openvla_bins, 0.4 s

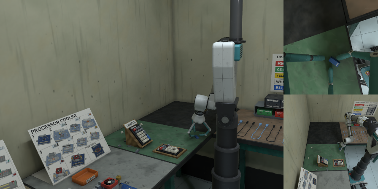R 362 286 1778, 0 84 55, 19 54 -82, 39, tips 0 -26 168, 23 13 168, -22 13 168. Base. Camera 724, -6 -97 -24

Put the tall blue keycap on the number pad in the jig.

128 130 129 128 124 128 52 128 131 128 126 127 128 130 127 128 128 128 128
